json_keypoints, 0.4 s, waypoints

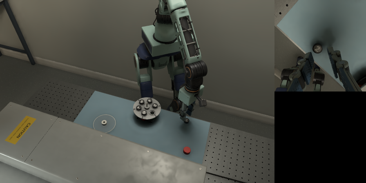R 545 -88 62, 0 1 -100, 40 -92 -1, 35. Camera 1124 -484 941, -66 18 -73, 29 96 -2
{"arm": {"points": [545.5, -89.1, 182.0, 534.0, -63.5, 62.2, 555.9, -113.4, 61.8]}}

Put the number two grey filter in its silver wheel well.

{"arm": {"points": [551.4, -79.7, 167.0, 541.4, -53.9, 47.1, 562.3, -104.3, 46.9]}}
